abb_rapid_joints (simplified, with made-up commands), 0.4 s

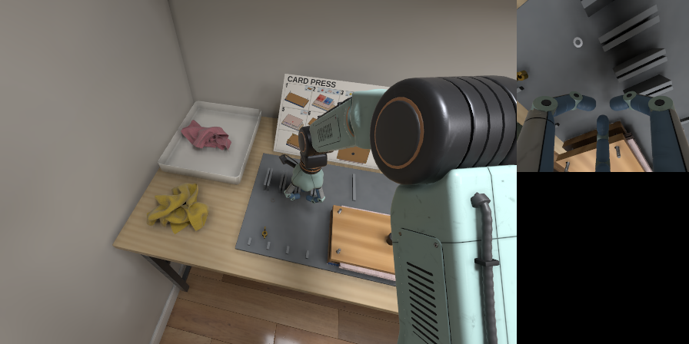R joints -20 39 96 -5 39 81, 484 184 76, 0 -1 -100, 54 -84 1, 23, tips 0 -19 132, 17 10 133, -17 10 133. Torso joints 293. Base. Camera 44 228 738, 60 14 -79, 23 -97 0
MoveAbsJ [-20.4,39.3,96.3,-4.8,38.6,81.0], v10, fine, tool0;
g_MoveTo 23.1;
Set_thumb [0.0,-19.4,132.5];
Set_index [17.0,9.5,132.7];
Set_middle [-17.1,9.9,132.6];
Set_torso [293.4];
Set_base [0.0,0.0,0.0];

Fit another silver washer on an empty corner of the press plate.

MoveAbsJ [-27.8,47.3,86.9,-5.1,39.8,86.9], v300, fine, tool0;
g_MoveTo 23.6;
Set_thumb [0.0,-20.1,132.5];
Set_index [17.3,9.3,132.7];
Set_middle [-17.2,10.4,132.7];
Set_base [0.0,-0.1,0.0];
